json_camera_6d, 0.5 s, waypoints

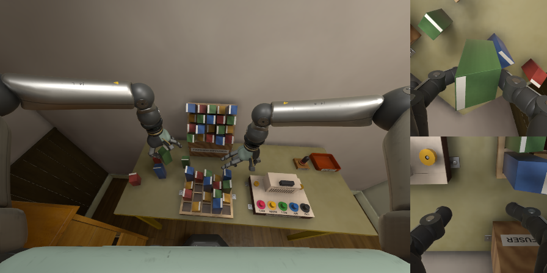R 188 138 670, 1 66 75, -100 0 1, 60, tips 0 -40 145, 23 102 129, 0 38 146, -23 102 129. L -195 76 648, -1 65 76, -71 53 -46, 34, tips 0 27 144, 23 -80 145, 0 -25 146, -23 -77 145. Base. Camera 767, 0 -66 -75
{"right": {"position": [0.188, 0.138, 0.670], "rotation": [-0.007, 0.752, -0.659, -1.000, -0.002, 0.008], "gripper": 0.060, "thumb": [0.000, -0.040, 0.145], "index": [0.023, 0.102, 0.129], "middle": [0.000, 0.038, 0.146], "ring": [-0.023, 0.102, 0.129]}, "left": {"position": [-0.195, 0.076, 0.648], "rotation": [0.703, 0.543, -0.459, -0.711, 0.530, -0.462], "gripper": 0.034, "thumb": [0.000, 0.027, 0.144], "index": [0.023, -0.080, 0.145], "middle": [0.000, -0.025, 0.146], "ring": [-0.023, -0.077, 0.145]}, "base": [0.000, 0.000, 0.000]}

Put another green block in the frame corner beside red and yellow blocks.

{"right": {"position": [0.188, 0.138, 0.671], "rotation": [-0.007, 0.752, -0.659, -1.000, -0.003, 0.008], "gripper": 0.061, "thumb": [0.000, -0.040, 0.145], "index": [0.023, 0.102, 0.129], "middle": [0.000, 0.038, 0.147], "ring": [-0.023, 0.102, 0.129]}, "left": {"position": [-0.121, 0.187, 0.575], "rotation": [0.172, 0.745, -0.644, -0.985, 0.132, -0.111], "gripper": 0.020, "thumb": [0.000, 0.005, 0.136], "index": [0.023, -0.079, 0.145], "middle": [0.000, 0.008, 0.131], "ring": [-0.023, -0.078, 0.145]}, "base": [0.000, 0.000, 0.000]}
